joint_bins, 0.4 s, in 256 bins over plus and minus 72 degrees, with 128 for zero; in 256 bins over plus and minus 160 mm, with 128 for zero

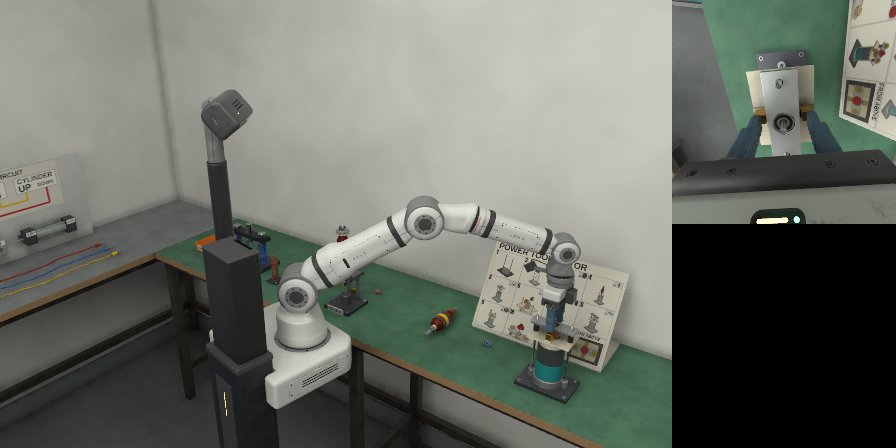R joints 45 52 56 0 71 35, 553 -501 1006, 0 0 -100, 98 17 0, 54. Torso joints 528. Base. Camera -795 -1213 1899, 59 71 -38, 77 -64 -3

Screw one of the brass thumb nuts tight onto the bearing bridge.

123 115 147 128 121 127 126 128 128 128 128
